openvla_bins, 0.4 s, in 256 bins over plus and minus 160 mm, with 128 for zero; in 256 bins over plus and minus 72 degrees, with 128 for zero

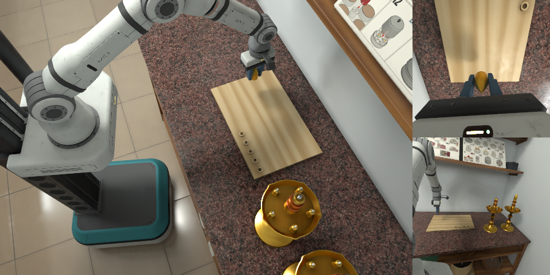R 178 -233 1171, 2 45 89, -90 39 -18, 30. Base. Camera 1060, -2 -45 -89

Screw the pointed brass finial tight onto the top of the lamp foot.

123 175 46 128 126 124 45 128 128 128
